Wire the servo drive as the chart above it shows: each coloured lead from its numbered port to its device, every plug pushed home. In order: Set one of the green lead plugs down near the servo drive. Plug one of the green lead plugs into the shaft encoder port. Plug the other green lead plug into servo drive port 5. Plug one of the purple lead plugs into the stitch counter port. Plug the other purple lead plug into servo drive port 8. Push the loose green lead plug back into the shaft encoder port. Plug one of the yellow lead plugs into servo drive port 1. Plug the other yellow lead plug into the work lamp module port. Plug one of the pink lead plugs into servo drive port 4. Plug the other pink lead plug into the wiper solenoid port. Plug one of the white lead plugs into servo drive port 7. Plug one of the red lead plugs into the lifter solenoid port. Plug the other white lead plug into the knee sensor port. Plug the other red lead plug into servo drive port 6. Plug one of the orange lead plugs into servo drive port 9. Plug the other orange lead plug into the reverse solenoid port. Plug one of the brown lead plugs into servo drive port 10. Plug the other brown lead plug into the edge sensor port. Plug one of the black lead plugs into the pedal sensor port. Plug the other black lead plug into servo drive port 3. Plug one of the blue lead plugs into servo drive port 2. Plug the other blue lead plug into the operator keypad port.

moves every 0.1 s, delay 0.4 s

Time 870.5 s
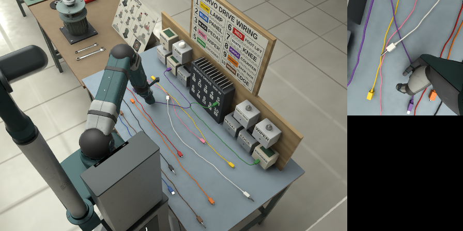C553 R465830535493551586524584452018t515527624i514577626m507543575e450699468

R494498496506481488500i501493499
R494498496506481487500
R493498495506482486500
R493498495506483486500
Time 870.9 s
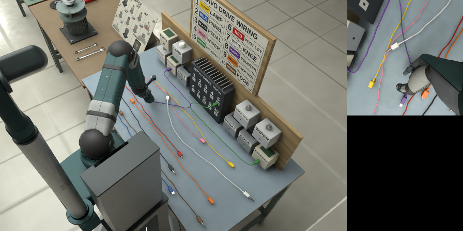C553 R462824533481547586543583465015t515526624i515571626m507543575e449694467

R493498496506483486500
R493498496506483485500
R493498497506484484500
R493498497506484484500
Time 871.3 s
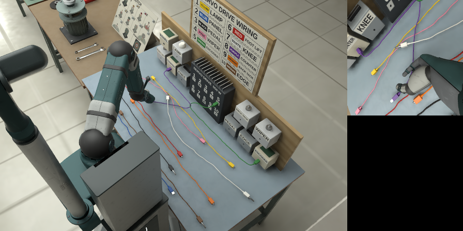C553 R458823531465545582569572490014t515526624i515568625m507543575e449695467

R493498497505486486500
R494499497503489489500
R496499498502493493500
hold
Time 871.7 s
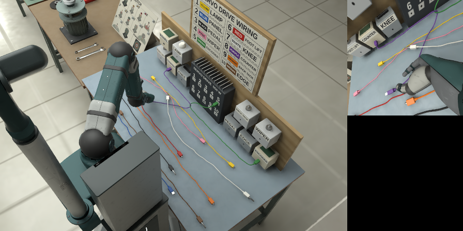C553 R456822530457547577582556511014t515526624i515568625m507543575e449697468

hold
R499500500501500500500
hold
R500500500500500500500
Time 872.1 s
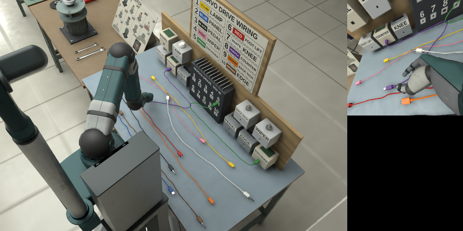C553 R454822528455550574586546522014t515526624i515568625m507543575e449698468

hold
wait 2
R501488499499498498500
R504475496498496494500
R511463487496493490500
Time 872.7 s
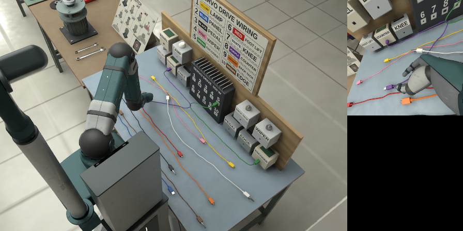C553 R454822529455550574586545522014t515526624i515568625m507543575e449698469

R519458477494492487500
R530467464493494486500
R538480454492496486500
R542491450492498486500
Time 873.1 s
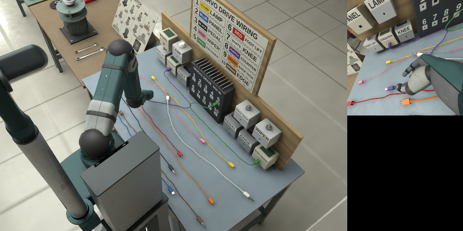C553 R456813526455556570588539526014t515526624i515568625m507543575e450688464

R544497449492500487500
R545499447491501488500
R545499447491502489500
R546499447490502490500
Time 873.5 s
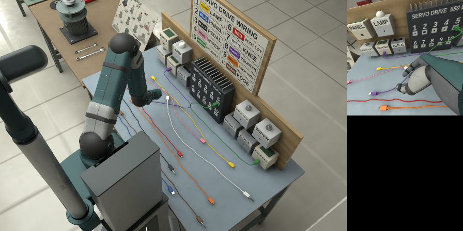C553 R471803507464571560593523528014t515526624i515568625m507543575e458674452

R546500447489503490500
R546500446489503491500
R547500446489503492500
R549499448488503492500
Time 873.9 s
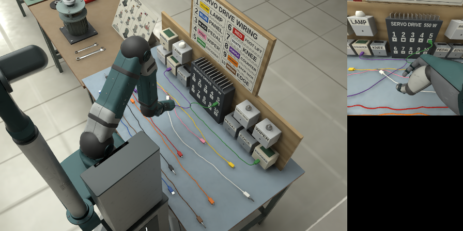C553 R490803485478583550596511524014t515526624i515568625m507543575e470670441

R551500452486500493500
R558501472484493492500
R564504494483486492500
R563511511483483494500
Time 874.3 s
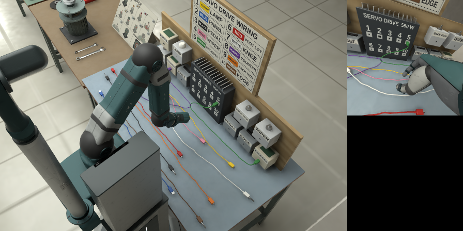C553 R510803462490593537598503519014t515526624i515568625m507543575e480667428

R556518519486483495500
R546525517490487496500
R537529511494492497500
R526527506497496498500
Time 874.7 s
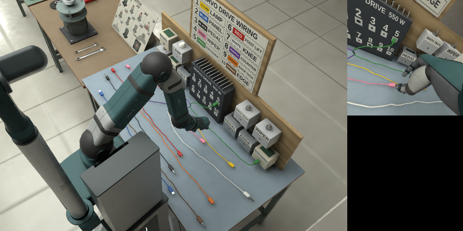C553 R535806458496599512593499536014t515526624i515568625m507543575e487671423

R517521503498498498500
R508512501
hold
hold
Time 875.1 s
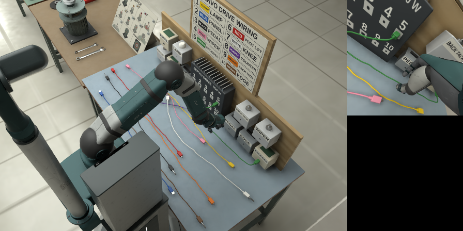C553 R552818463499600500587501549014t515526624i515568625m507543575e496684427

hold
R500500500
hold
hold
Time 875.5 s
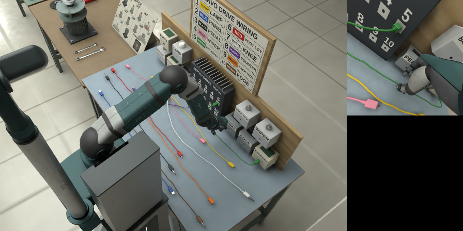C553 R554820463500600500587500549014t515526624i515568625m507543575e498687427

R500508500
R499517500
R499521500
R499521500
R499519499
R500517499
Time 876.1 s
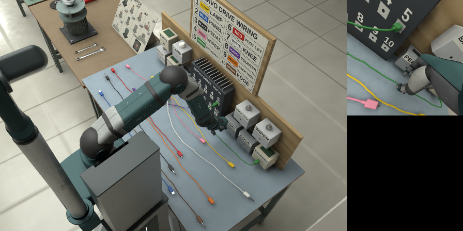C553 R554822463500600500587500549014t515526624i515568625m507543575e499690428

R500510500
R500503500
hold
hold
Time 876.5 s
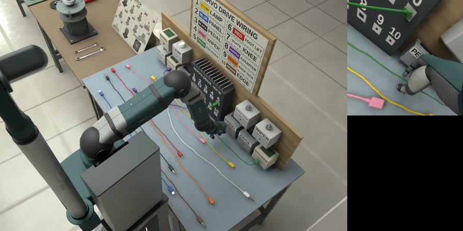C553 R553831463500600500587500549014t515526624i515568625m507543575e502697429

Rt500503500i500496500
hold
Rt500504500i500496500
Rt500504500i500496500
